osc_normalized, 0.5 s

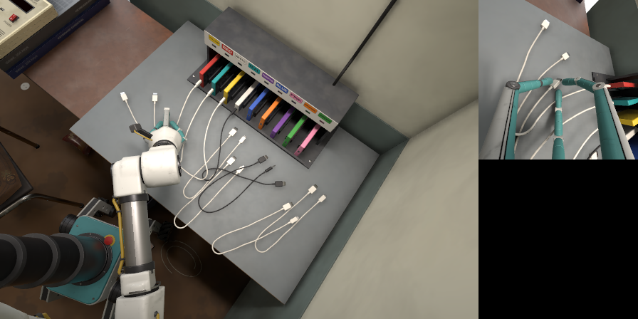R 492 -194 17, 63 35 -70, 66 -71 23, 22, tips 0 -20 201, 13 8 200, -13 8 199. Base. Camera 180 -464 841, 32 3 -95, 33 -94 8

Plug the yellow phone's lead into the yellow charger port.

[-0.029, 0.021, -0.020, -0.076, -0.267, -0.024, 0.77, 0.000, 0.022, -0.003, 0.000, 0.000, 0.000, 0.000, 0.000, 0.000, 0.000, 0.000, 0.000]
